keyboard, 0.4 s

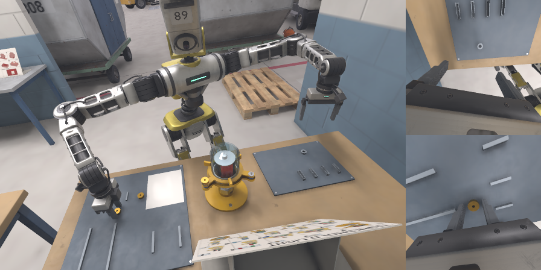R -395 657 403, 0 100 0, -8 0 100, 39. L 423 498 681, 0 100 0, -99 0 15, 110. Base. Camera 676, -6 63 78, 100 10 0

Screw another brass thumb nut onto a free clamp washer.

R> x39
